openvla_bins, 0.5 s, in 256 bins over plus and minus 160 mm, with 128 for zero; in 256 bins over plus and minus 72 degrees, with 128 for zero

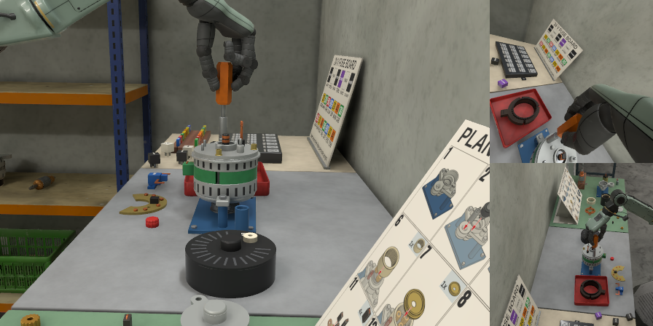R -40 -158 894, -2 97 25, 87 -11 49, 20, tips 19 37 148, 31 77 150, 8 76 149, -13 48 73. Base. Camera 323, 2 -97 -25

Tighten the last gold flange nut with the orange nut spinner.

128 128 128 127 196 146 11 128 128 128 128 128 128 128 128 128 128 129 124 128 128 128
